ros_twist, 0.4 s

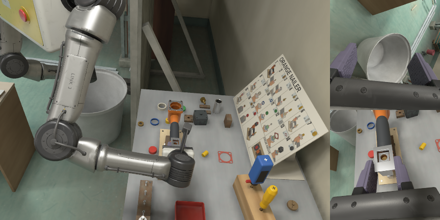R 103 -496 181, 65 56 -51, 65 -76 0, 33. L 161 236 -13, -25 65 -72, 38 75 54, 94. Base. Camera -399 -819 891, 59 45 -67, 66 -75 8

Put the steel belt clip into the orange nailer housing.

right_twist: {linear: {x: 0.000, y: 0.003, z: -0.008}, angular: {x: 0.00, y: 0.00, z: 0.00}}
right_gripper: {position: 0.000}
left_twist: {linear: {x: 0.000, y: 0.000, z: 0.000}, angular: {x: 0.00, y: 0.00, z: 0.00}}
left_gripper: {position: 0.094}
cmd_vel: {linear: {x: 0.000, y: 0.000}, angular: {z: 0.000}}
